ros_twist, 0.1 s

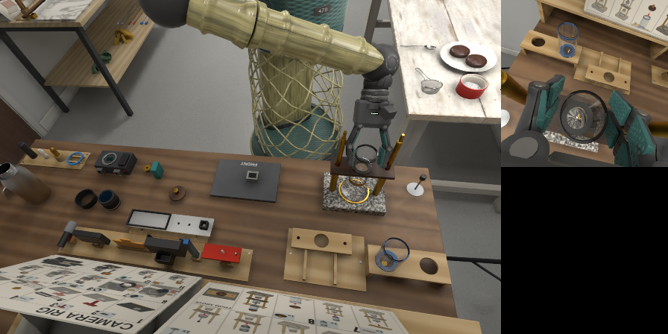R 739 -123 209, 57 -29 -77, -45 -89 0, 65. Camera 1103 -476 846, -57 9 -81, 30 95 -11

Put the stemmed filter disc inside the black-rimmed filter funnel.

twist: {linear: {x: -0.046, y: 0.028, z: 0.063}, angular: {x: 0.00, y: 0.00, z: 0.00}}
gripper: {position: 0.065}
